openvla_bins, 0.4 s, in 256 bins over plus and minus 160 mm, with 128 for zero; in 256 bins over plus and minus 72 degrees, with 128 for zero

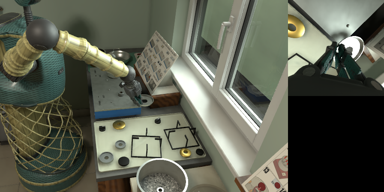R -37 34 1479, 22 65 73, 70 -63 35, 8. Base. Camera 1006, 5 -82 -57

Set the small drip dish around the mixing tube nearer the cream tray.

53 82 145 128 128 128 0 128 128 128
